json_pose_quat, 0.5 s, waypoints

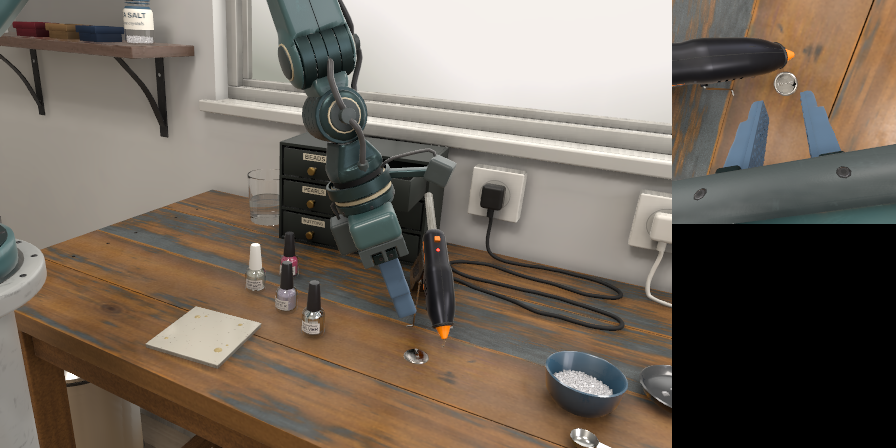R 323 -305 80, 20 -33 -92, -86 -51 0, 30. Camera -197 -491 368, 83 44 -35, 48 -88 4
{"arm": {"position": [0.323, -0.305, 0.080], "rotation": [0.098, 0.851, -0.487, 0.172], "gripper": 0.030}}

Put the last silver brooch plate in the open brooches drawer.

{"arm": {"position": [0.337, -0.330, 0.017], "rotation": [0.095, 0.850, -0.491, 0.167]}}
